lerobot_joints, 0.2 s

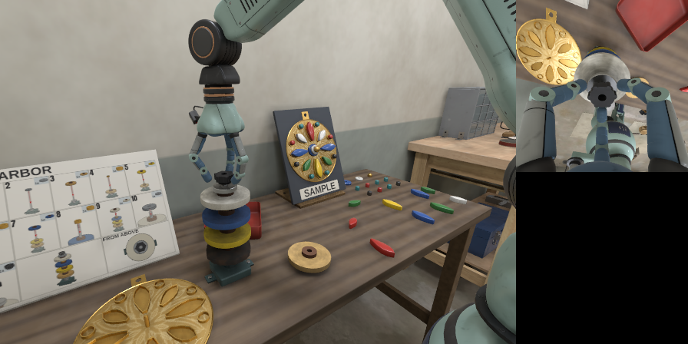R joints -30 17 96 -5 60 133, 417 237 257, 0 0 -100, -20 -98 0, 52, tips 0 -34 146, 29 17 147, -30 17 146. Torso joints 263. Base. Camera -69 425 440, 82 -46 -33, -49 -87 -1
{"j1.pos": -29.8, "j2.pos": 17.0, "j3.pos": 96.3, "j4.pos": -4.9, "j5.pos": 59.5, "j6.pos": 133.4, "grip.pos": 37, "thumb_x.pos": 0.0, "thumb_y.pos": -33.9, "thumb_z.pos": 146.2, "index_x.pos": 29.3, "index_y.pos": 16.9, "index_z.pos": 146.9, "middle_x.pos": -29.6, "middle_y.pos": 16.8, "middle_z.pos": 146.3, "t1.pos": 263.3, "forward.pos": 0.0, "left.pos": 0.0, "turn_left.pos": 0.0}

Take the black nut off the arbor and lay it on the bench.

{"j1.pos": -29.8, "j2.pos": 17.0, "j3.pos": 96.3, "j4.pos": -4.9, "j5.pos": 59.5, "j6.pos": 133.2, "grip.pos": 22, "thumb_x.pos": 0.0, "thumb_y.pos": -22.9, "thumb_z.pos": 146.2, "index_x.pos": 18.3, "index_y.pos": 10.9, "index_z.pos": 145.9, "middle_x.pos": -19.6, "middle_y.pos": 11.8, "middle_z.pos": 146.3, "t1.pos": 263.3, "forward.pos": -0.2, "left.pos": 0.0, "turn_left.pos": 0.0}
